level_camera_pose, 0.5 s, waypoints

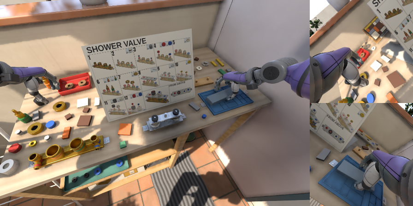R 317 440 408, 1 100 0, -43 0 91, 53, tips 15 14 124, 24 81 125, 6 81 125, -10 40 66. L -378 344 317, 0 100 0, 1 0 -100, 52, tips 15 -13 124, 23 -80 125, 6 -80 126, -10 -40 66. Base. Head 0 52. Camera 486, 0 78 62, 100 0 0
R579610352501600500457500591053t500500500i500500500m500500500r500500500 L405586329500600500501500400052t500500500i500500500m500500500r500500500 B500500500 E500500

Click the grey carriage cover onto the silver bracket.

R579614352501600500457500590051t500502500i500497500m500497500 Lm500501500
